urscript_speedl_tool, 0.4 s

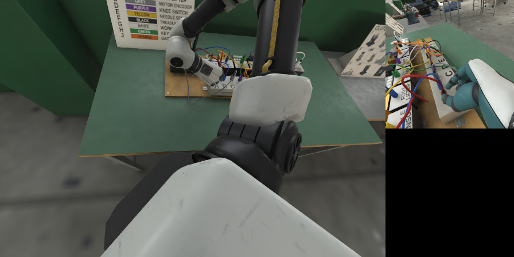R 164 417 461, 45 70 55, 81 -6 -58, 3, tips 15 33 124, 16 60 125, 6 44 74, -10 40 66, -21 39 60. Base. Head -50 60. Camera 524, 11 91 40, 99 -12 0

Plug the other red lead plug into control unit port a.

speedl(in_tool([0.006, 0.001, 0.005, 0.00, 0.00, 0.00]), a=5)
rq_move(255)
set_thumb([0.000, 0.021, 0.001])
set_index([0.003, -0.022, 0.000])
set_middle([0.000, 0.000, 0.000])
set_ring([0.000, 0.000, 0.000])
set_little([0.000, 0.000, 0.000])
set_base([0.000, 0.000, 0.000])
set_head([0.00, 0.00])
